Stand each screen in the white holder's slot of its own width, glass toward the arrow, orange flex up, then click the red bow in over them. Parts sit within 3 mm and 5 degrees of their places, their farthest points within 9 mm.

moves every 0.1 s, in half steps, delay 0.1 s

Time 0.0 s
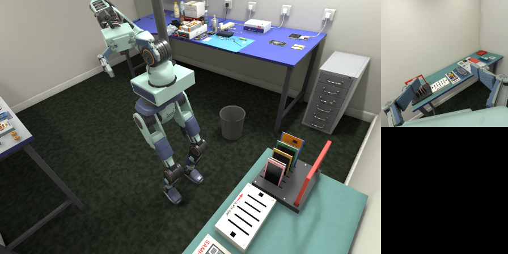C543 R454575402546528415412503453138e389562542

hold
B501498500
B504494500
B508489500
B512483500
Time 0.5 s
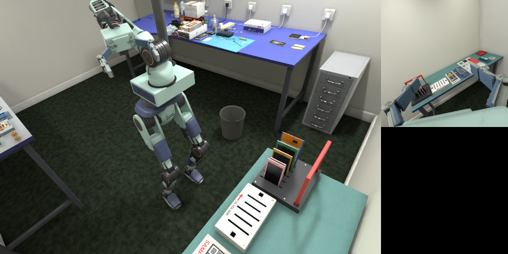C543 R454575400546528415412503453138e389562541

B515478500
B518473500
B520470500
B523467501
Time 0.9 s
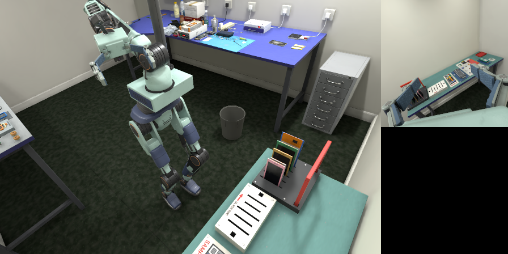C543 R452575388546528415412503453138e387562530

B524465501
B524464500
B524464500
B524465500
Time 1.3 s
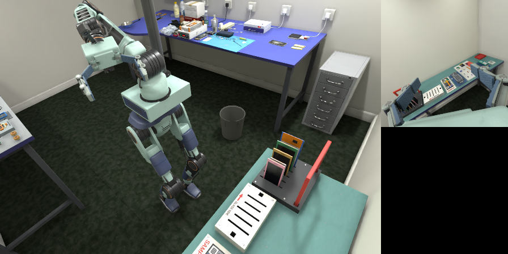C543 R448575367546528415412503453138e383562507

B523467500
B521469500
B519473501
B516477501
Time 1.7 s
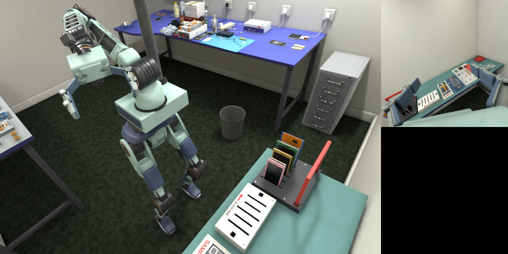C543 R445575351546528416412503453138e380562491

B513482500
B509487500
B505493500
hold
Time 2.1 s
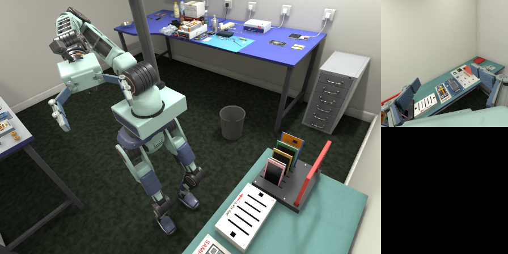C543 R444575344546528416412503453138e379562484

hold
hold
R501500498499500502500
R506502497499498506500
